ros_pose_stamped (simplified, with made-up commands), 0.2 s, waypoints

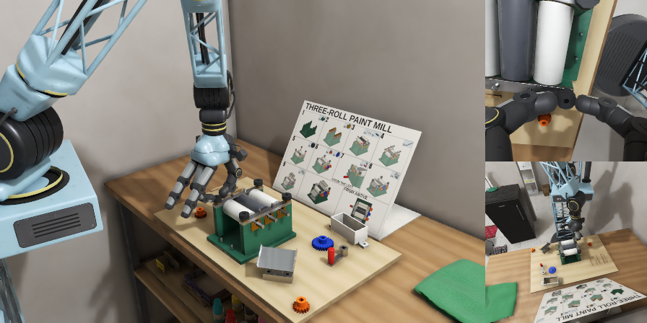R 481 49 141, -5 -1 -100, -95 -32 5, 20, tips 0 -23 162, 30 124 157, 0 21 162, -30 127 155. Base. Camera 84 -971 720, 39 83 -41, 89 -45 -6
pose: {position: {x: 0.4809, y: 0.0489, z: 0.1412}, orientation: {x: 0.811, y: -0.584, z: -0.017, w: 0.021}}
gripper: {position: 0.0204}
thumb: {thumb_x: 0.0000, thumb_y: -0.0229, thumb_z: 0.1623}
index: {index_x: 0.0303, index_y: 0.1244, index_z: 0.1568}
middle: {middle_x: 0.0000, middle_y: 0.0208, middle_z: 0.1625}
ring: {ring_x: -0.0303, ring_y: 0.1266, ring_z: 0.1551}
base: {forward: 0.0000, left: 0.0000, turn_left: 0.000}

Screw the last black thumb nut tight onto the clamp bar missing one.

pose: {position: {x: 0.4810, y: 0.0490, z: 0.1404}, orientation: {x: 0.809, y: -0.587, z: -0.016, w: 0.020}}
gripper: {position: 0.0040}
thumb: {thumb_x: 0.0000, thumb_y: -0.0170, thumb_z: 0.1633}
index: {index_x: 0.0303, index_y: 0.1237, index_z: 0.1575}
middle: {middle_x: 0.0000, middle_y: 0.0188, middle_z: 0.1640}
ring: {ring_x: -0.0303, ring_y: 0.1254, ring_z: 0.1560}
base: {forward: 0.0008, left: 0.0000, turn_left: 0.000}
